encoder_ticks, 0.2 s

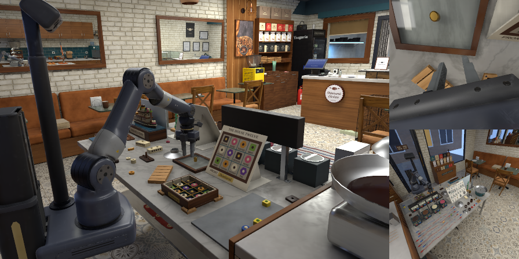R joints -31 46 68 0 66 -3, 519 276 87, 0 0 -100, 57 -82 0, 34. Torso joints 445. Base. Camera 19 -913 561, 40 88 -26, 91 -42 -3
1695,2568,2826,2046,2795,2009,34,445,0,0,2048

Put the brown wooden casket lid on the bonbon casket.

1683,2648,2679,2050,2861,2032,34,445,0,0,2048
